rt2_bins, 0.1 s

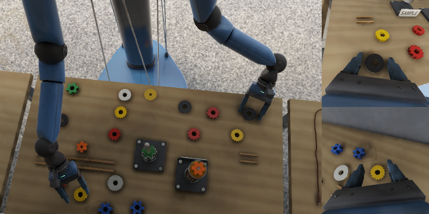R 699 -191 62, 67 31 -67, 42 -91 0, 66. L 391 486 20, 67 -33 -67, -44 -90 0, 72. Base. Camera 733 128 1220, -30 0 -95, 2 100 -1

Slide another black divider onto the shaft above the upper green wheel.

0 128 128 128 128 128 128 75 128 128 128 129 128 128 168 128 128 128
